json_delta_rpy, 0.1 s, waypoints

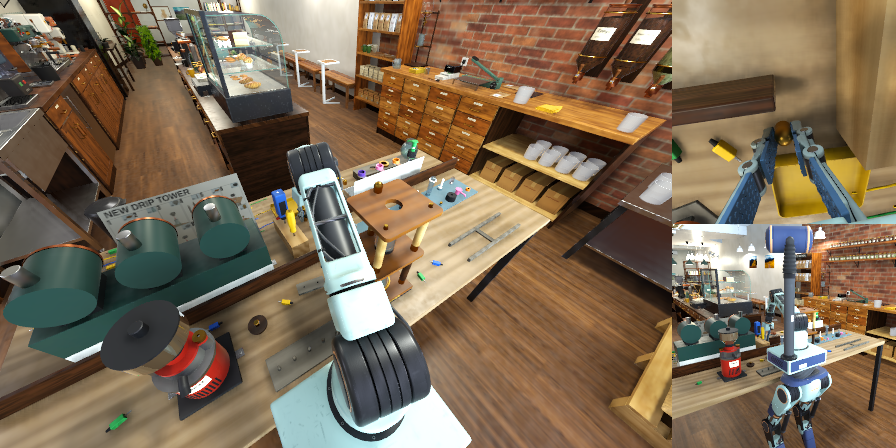R 705 -179 25, 21 3 -98, -13 99 0, 21. Base. Head -32 45. Camera -11 92 723, 60 -37 -71, -52 -85 0

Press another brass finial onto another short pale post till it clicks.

{"arm": {"position": {"x": 0.0, "y": 0.0, "z": 12.2}, "rotation": {"roll": 0.0, "pitch": 0.5, "yaw": 0.0}, "grip": 0.09}, "base": {"forward": 0.1, "left": 0.0, "turn_left": 0.0}, "head": {"pan": 0.5, "tilt": 0.0}}
